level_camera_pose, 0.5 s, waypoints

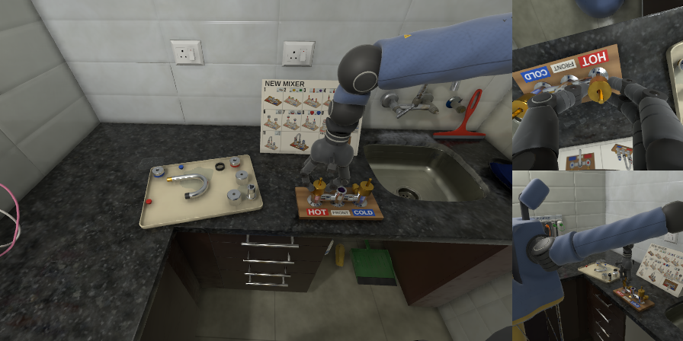R 203 517 467, -2 100 0, -95 -2 32, 29, tips 0 -25 176, 15 26 178, -15 27 178. Base. Head -6 44. Camera 618, 0 70 72, 100 0 0
R551629367498600500405498532029t500500500i500500500m500500500 B500500500 E500500

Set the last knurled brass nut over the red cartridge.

R551630366498600501467499594014t500513496i500489497m500487496 E501500
